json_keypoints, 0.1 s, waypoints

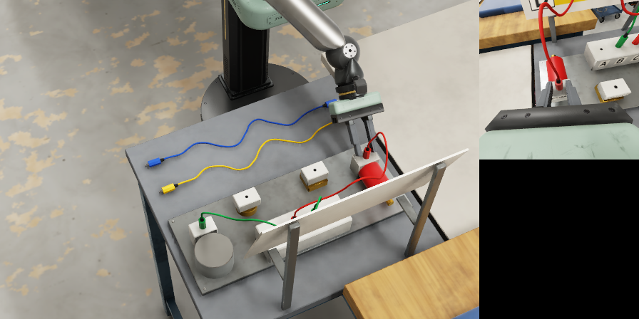R 688 -65 83, 78 -8 -62, -10 -100 0, 26. Camera 1526 -732 1566, -52 22 -83, 40 92 0
{"arm": {"points": [594.2, -55.3, 157.5, 690.2, -41.9, 83.2, 685.7, -87.2, 83.2]}}

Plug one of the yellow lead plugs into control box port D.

{"arm": {"points": [586.8, -55.2, 169.2, 682.7, -41.6, 94.7, 678.2, -87.0, 94.6]}}
